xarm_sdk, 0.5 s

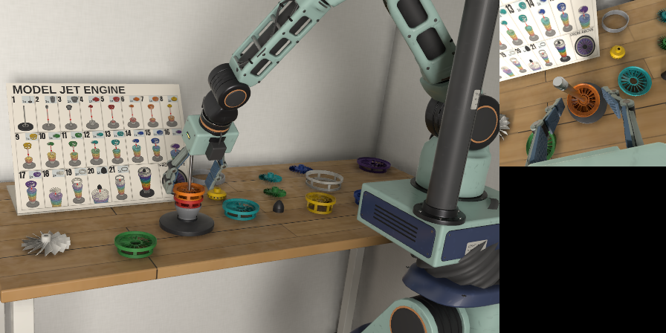R 374 411 864, 50 1 -86, 3 -100 0, 88. Base. Camera -768 911 1300, 83 -47 -30, -46 -88 10
arm.set_servo_cartesian([374.0, 411.4, 863.9, 179.7, -30.2, 2.1])
arm.set_gripper_position(542)
base.move(0.0, 0.0, 0.0)

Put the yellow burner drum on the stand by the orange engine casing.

arm.set_servo_cartesian([377.5, 403.7, 940.4, 180.0, -30.3, 0.6])
base.move(-0.1, 0.2, 0.0)
